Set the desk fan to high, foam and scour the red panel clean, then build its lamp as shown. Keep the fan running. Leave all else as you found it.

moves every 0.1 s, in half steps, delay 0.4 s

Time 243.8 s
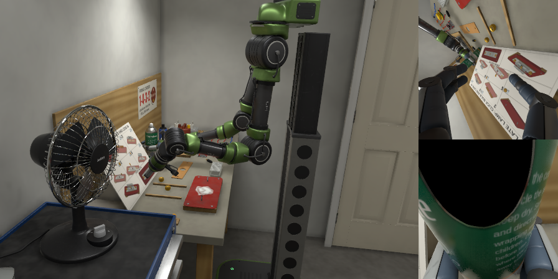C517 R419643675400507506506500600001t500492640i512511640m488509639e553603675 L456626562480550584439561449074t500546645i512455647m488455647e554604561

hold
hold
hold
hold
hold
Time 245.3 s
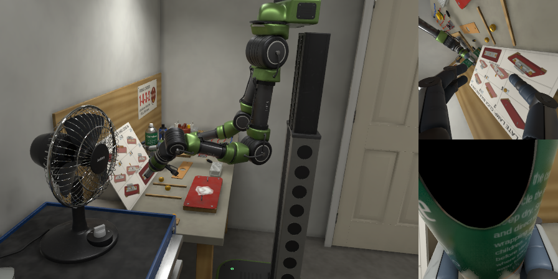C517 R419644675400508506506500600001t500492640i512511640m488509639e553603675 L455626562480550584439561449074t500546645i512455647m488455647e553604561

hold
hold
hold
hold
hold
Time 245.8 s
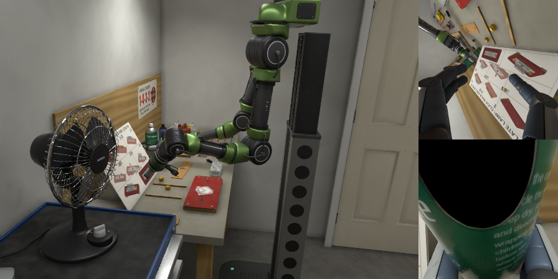C517 R419644675400508506506500600001t500492640i512511640m488508639e553603675 L455626562480550584439561449074t500546645i512455647m488455647e553604561

hold
hold
hold
hold
hold
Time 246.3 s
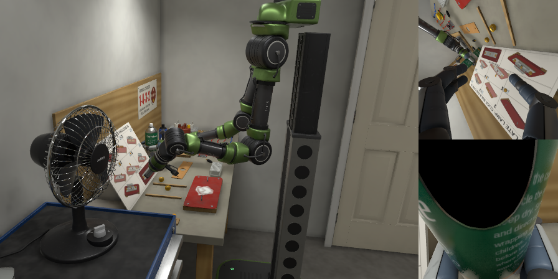C517 R419644675400508506506500600001t500492640i512511640m488508639e553603675 L455626562480550584439561449074t500546645i512455647m488455647e553604561

hold
hold
hold
hold
hold
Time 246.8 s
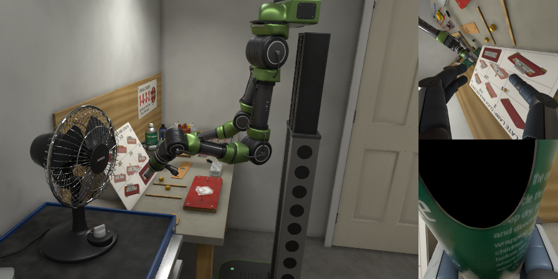C517 R419644675400508506506500600001t500492640i512511640m488508639e553603675 L455626562480550584439561449074t500546645i512455647m488455647e553604561

hold
Ri500491497m500489497
hold
hold
hold
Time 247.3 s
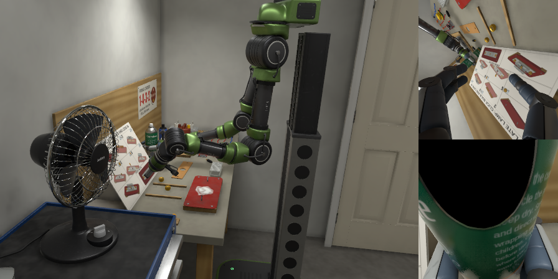C517 R419644675400508506506500600001t500492640i512511640m488508639e553603675 L455626562480550584439561449074t500546645i512455647m488455647e553604561

hold
hold
hold
hold
Ri500492498m500487495
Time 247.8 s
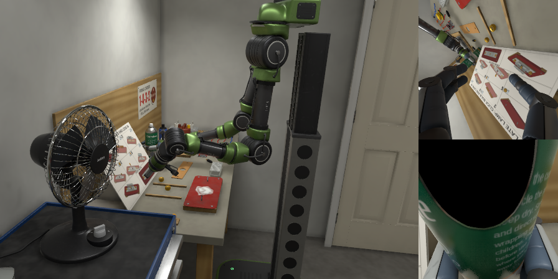C517 R419644675400508506506500600001t500492640i512511639m488509639e553603675 L455626562480550584439561449074t500546645i512455647m488455647e553604561

hold
hold
hold
Rm500489497
hold
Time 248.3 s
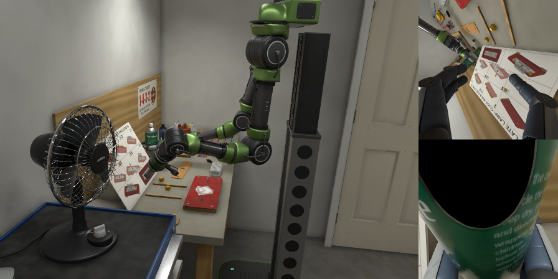C517 R419644675400508506506500600000t500492640i512511639m488508639e553603675 L455626562480550584439561449074t500546645i512455647m488455647e553604561

hold
hold
hold
hold
hold
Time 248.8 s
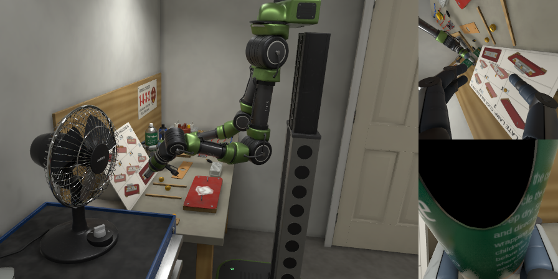C517 R419644675400508506506500600000t500492640i512511640m488508639e553603675 L455626562480550584439561449074t500546645i512455647m488455647e553604561

hold
hold
hold
hold
hold
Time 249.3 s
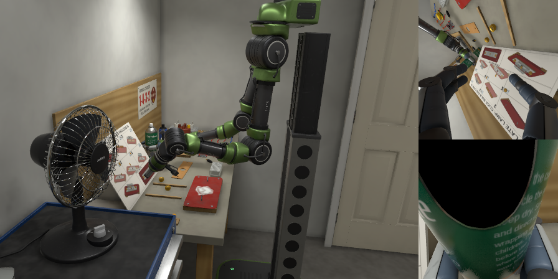C517 R419644675400508506506500600001t500492640i512511640m488509639e553603675 L455626562480550584439561449074t500546645i512455647m488455647e553604561

hold
hold
Rm500487495
hold
hold
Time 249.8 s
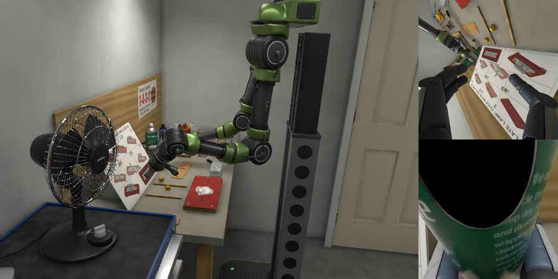C517 R419644675400508506506500600001t500492640i512511640m488509639e553603675 L455626562480550584439561449074t500546645i512455647m488455647e553604561

hold
Rm500489497
hold
hold
hold
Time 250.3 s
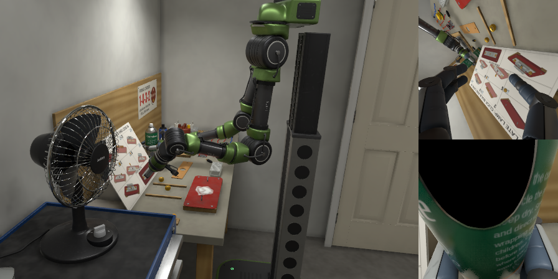C517 R419644675400508506506500600000t500492640i512511640m488508638e553603675 L455626562480550584439561449074t500546645i512455647m488455647e553604561

hold
hold
hold
hold
hold
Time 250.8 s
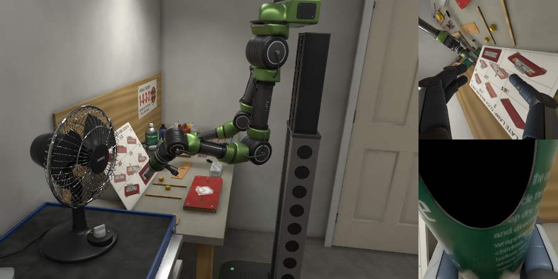C517 R419644675400508506506500600001t500492640i512511640m488509639e553603675 L455626562480550584439561449074t500546645i512455647m488455647e553604561

hold
hold
hold
hold
hold
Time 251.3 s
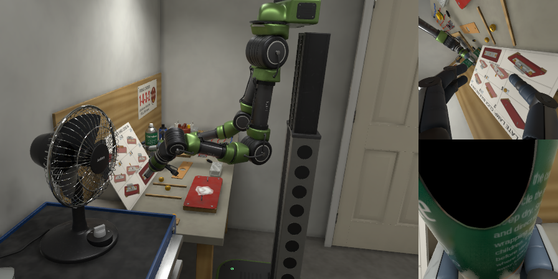C517 R419644675400508506506500600001t500492640i512511640m488509639e553603675 L455626562480550584439561449074t500546645i512455647m488455647e553604561

Ri500493499m500487496
hold
hold
Ri500491497m500487495
hold
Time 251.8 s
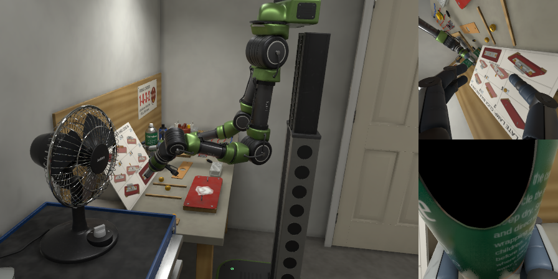C517 R419644675400508506506500600001t500492640i512511640m488509639e553603675 L455626562480550584439561449074t500546645i512455647m488455647e553604561

hold
R502498500500500500500
hold
hold
hold
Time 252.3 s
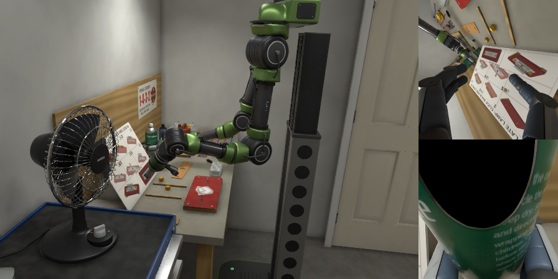C517 R419644675400508506506500600000t500492640i512511640m488508638e553603675 L455626562480550584439561449074t500546645i512455647m488455647e553604561

hold
hold
hold
hold
hold
